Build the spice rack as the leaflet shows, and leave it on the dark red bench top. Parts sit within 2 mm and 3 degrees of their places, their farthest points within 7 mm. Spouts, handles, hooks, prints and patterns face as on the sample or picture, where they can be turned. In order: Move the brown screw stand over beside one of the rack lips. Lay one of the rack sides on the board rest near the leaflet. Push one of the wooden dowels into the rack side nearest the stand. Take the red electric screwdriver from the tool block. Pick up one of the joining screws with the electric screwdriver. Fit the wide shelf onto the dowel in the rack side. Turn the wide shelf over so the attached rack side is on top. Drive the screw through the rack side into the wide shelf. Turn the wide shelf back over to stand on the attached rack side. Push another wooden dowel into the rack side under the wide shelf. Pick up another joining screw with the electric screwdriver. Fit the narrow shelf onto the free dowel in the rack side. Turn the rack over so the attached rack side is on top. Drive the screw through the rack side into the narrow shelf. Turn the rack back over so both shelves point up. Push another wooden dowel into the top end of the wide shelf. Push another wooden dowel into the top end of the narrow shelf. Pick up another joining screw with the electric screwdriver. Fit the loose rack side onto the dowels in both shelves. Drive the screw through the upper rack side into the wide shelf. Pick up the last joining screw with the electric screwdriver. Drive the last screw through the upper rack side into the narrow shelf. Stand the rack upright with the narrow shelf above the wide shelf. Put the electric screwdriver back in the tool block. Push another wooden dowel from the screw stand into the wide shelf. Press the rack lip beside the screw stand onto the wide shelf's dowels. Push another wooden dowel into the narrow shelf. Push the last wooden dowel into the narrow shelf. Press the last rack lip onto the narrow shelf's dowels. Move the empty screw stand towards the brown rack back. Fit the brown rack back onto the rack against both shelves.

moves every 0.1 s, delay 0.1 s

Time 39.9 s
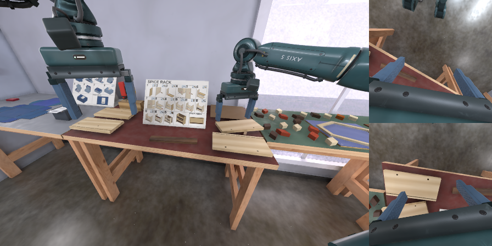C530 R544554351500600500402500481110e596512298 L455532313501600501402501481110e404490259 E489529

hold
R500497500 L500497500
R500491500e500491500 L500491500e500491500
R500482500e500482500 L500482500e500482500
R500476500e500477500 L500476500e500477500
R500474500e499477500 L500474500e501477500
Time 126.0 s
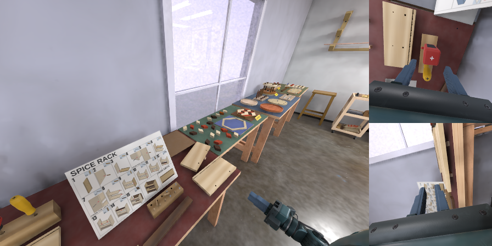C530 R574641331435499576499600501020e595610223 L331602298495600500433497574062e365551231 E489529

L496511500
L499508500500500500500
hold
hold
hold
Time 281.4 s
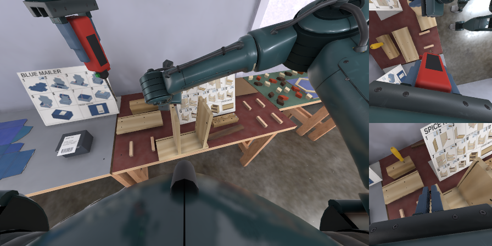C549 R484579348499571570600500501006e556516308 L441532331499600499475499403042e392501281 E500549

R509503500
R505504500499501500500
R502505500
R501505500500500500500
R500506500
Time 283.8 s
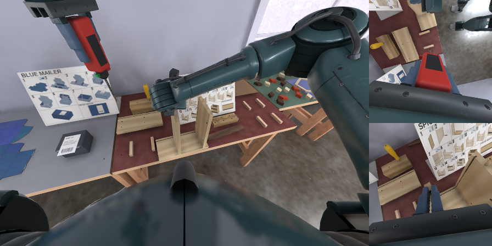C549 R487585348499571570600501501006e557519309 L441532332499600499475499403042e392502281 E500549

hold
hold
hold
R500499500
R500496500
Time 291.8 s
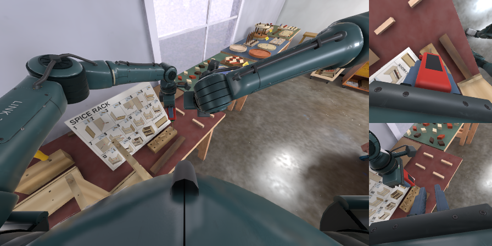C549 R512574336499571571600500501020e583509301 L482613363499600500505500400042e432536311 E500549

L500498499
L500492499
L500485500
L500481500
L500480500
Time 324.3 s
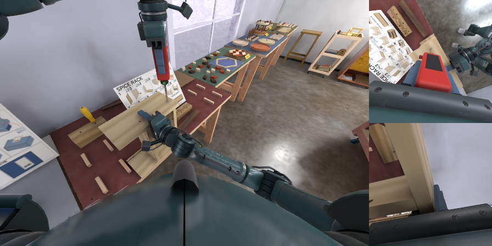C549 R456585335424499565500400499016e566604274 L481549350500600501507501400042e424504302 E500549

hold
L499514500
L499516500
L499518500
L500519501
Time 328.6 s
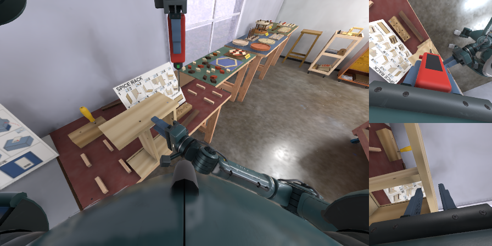C549 R474582322424499565501400499036e583605264 L494533346499600500506500400042e438497300 E500549

R535465497e536475510
R534462499e535471512
R533463500e533469510
R526471500e526474506
R517481500e518482503
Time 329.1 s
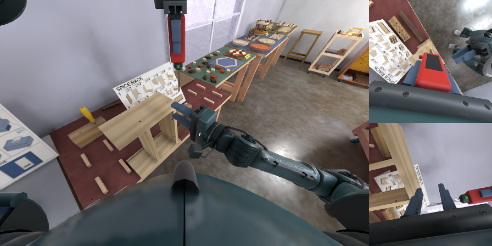C549 R493563320424499565500400499036e604589268 L494533346499600500506500400042e438497300 E500549

R508490500
hold
R500500500
hold
hold
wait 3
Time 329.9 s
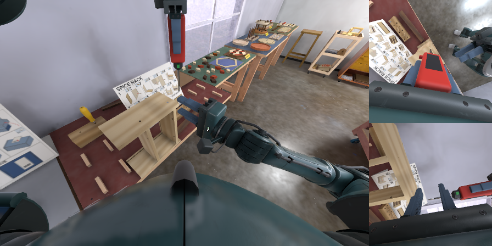C549 R496560320424499565501400499036e607586269 L494533346499600500506500400042e438497300 E500549

R500501500
hold
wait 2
B503499500
B511496500
B522491500
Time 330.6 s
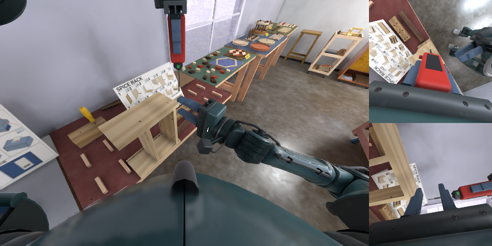C549 R496560320424499565501400498036e607586269 L494533346499600500506500400042e439497301 E500549

B534485500
B544481500
B551478500
B556476500
B559475500
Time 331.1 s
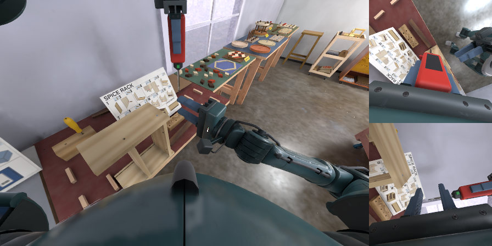C549 R496560320424499565501400499036e605586266 L494533346499600500506500400042e437497297 E500549

B559475500
B555477500
B550479500
B543482500
B534486500
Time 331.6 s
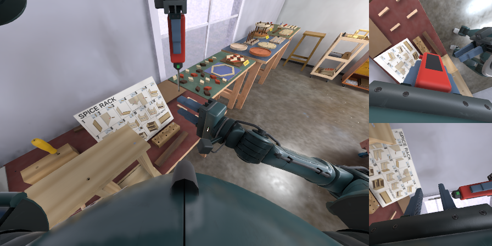C549 R496560320424499565501400499036e606586266 L494533346499600500506500400042e437497297 E500549

B523490500
B511495500
hold
L499498497
hold
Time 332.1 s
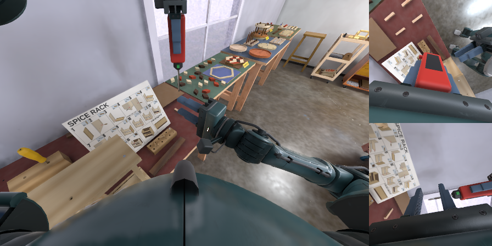C549 R496560320424499565501400499036e607586269 L494533346499600500506500400042e438497300 E500549

hold
hold
hold
hold
L498508502
L495518505
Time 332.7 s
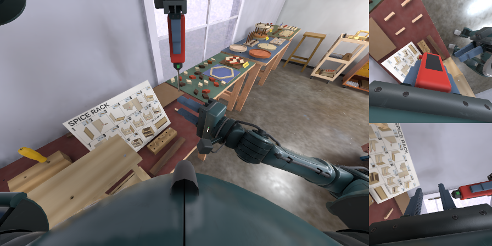C549 R496560320424499565501400499036e607586269 L494533346499600500506500400042e438497300 E500549

L492532509
L490541512
L488548514
L488548514e489520508
L488548513e490520507
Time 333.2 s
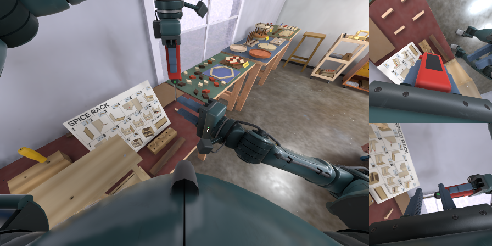C549 R496560320424499565501400499036e607586269 L489551351499600500506500400042e432506304 E500549

L488548513e491522507
L488549514e493524507
L488548514e496524507
L488548514e497525506
L488547513e499525506
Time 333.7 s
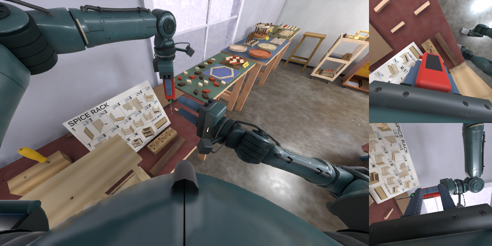C549 R496560320424499565501400499036e607586269 L482581359499600499506499400042e428521308 E500549

L489546513e500524504
L489544512e502523504
L493537509
L495529505
L498518502
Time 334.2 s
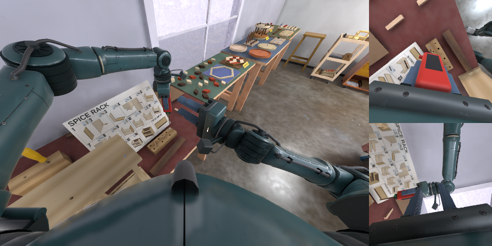C549 R496560320424499565501400499036e607586269 L477605365499600499506499400042e429533310 E500549

L500511500
L501504500
hold
L500499500
hold
hold
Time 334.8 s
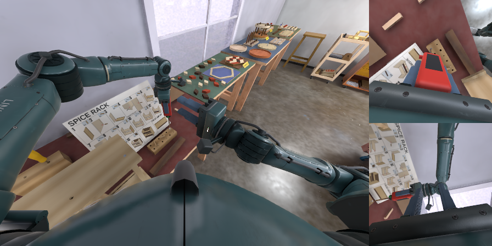C549 R496560320424499565501400499036e607586269 L477609366499600500506500400042e430535311 E500549

L500500499
L500502499
L499504499
L499506499
L499506499
L500506499
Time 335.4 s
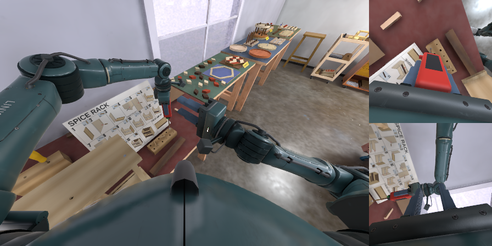C549 R496560320424499565501400499036e607586269 L476612365499600500506500400042e429536311 E500549

L500505500
L500505500
L500505500
L500506499
hold
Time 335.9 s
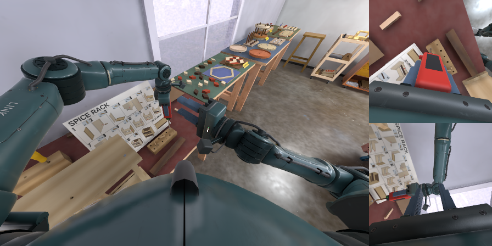C549 R496560320424499565501400499036e607586269 L476613366499600500506500400042e430537311 E500549

hold
L500505499
L500503499
L500499499
L499494500
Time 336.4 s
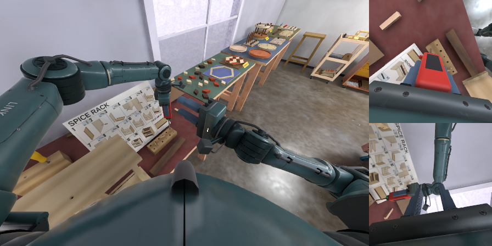C549 R496560320424499565501400499036e607586269 L476613365499600500506500400042e430537311 E500549

L500486500
L500481500
L500479500
L500480500e499487499
L500481500e501487500
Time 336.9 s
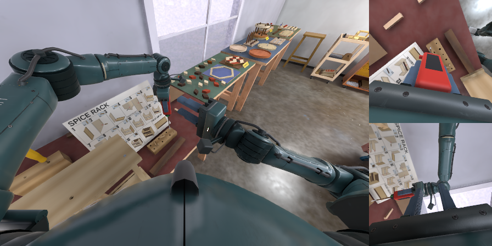C549 R496560320424499565501400499036e607586269 L476605365499600500506500400042e428534310 E500549

L500484500
L500490499
L500494500
hold
hold
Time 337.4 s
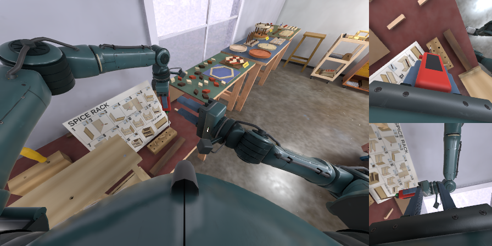C549 R496560320424499565501400499036e607586269 L476599365499600500506500400042e428530310 E500549

hold
L496493500
L492485500
L486474500
L482466500
L479461500
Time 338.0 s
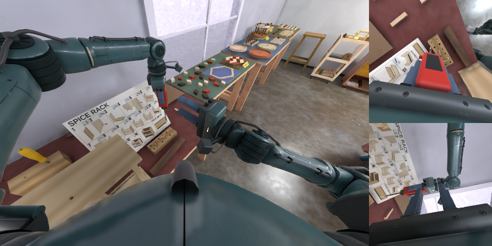C549 R496560320424499565501400499036e607586269 L471590365499600500506500400042e423525308 E500549

L477460500e486480492
L478459500e488480491
L478459500e489481491
L479460500e491484492
L480463500e493485492
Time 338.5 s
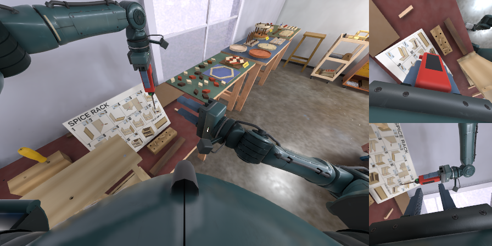C549 R496560320424499565501400499036e607586268 L459568366499600500506500400042e417515304 E500549

L484472500e496489494
L489481500e498492496
L495491500
hold
L500499500
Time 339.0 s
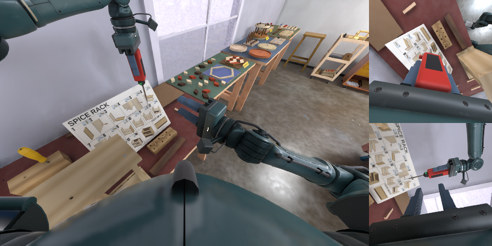C549 R496560320424499565501400499036e607586269 L454559365499600499506499400042e415511302 E500549

hold
B499500500
B493502503
B481506509
B467509516
B455512521
B447514525
